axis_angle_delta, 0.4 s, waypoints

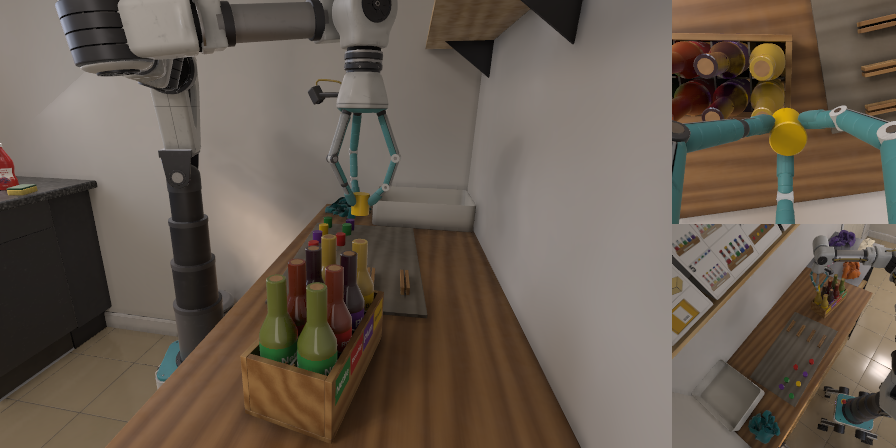R 436 -597 277, 0 1 -100, 86 50 0, 24, tips 0 -15 199, 17 10 199, -17 11 199. Base. Camera 301 -1200 427, 15 94 -30, 99 -15 1

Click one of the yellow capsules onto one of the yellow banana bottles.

position: -0.2 -2.8 0.7; rotation: -0.99 0.11 -0.07 0.4; gripper: 1.0; thumb: 0.0 2.5 -1.0; index: -3.4 -2.0 -1.7; middle: 3.4 -2.0 -1.7
base: 0.0 0.0 0.0
